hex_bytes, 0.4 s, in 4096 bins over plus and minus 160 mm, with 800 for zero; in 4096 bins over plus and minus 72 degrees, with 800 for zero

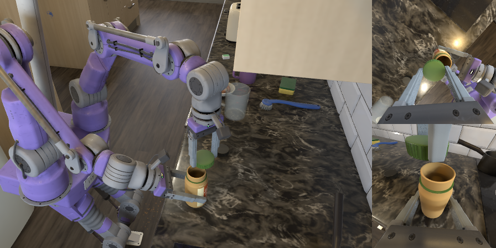R 36 676 526, 87 48 14, 16 0 -99, 63. L 47 566 545, 0 100 0, -86 1 -51, 56. Camera 724, 0 64 77, 100 0 0

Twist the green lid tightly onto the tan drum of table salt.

7FA80280280080080057886292086A7F48058446A8
